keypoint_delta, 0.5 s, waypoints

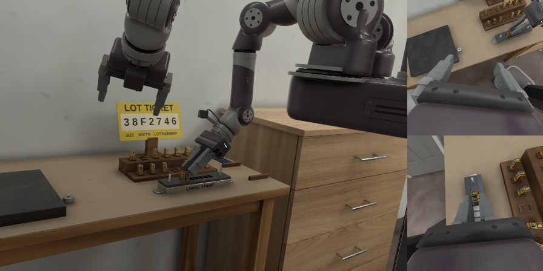R -8 308 992, -60 69 -41, -57 -1 82, 22. L -131 91 697, -23 73 64, 97 19 14, 94. Base. Camera 1147, 2 21 98, 100 -10 0

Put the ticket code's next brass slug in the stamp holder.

R490459551503503501503503501 L500500499500500501500500501 B500500500
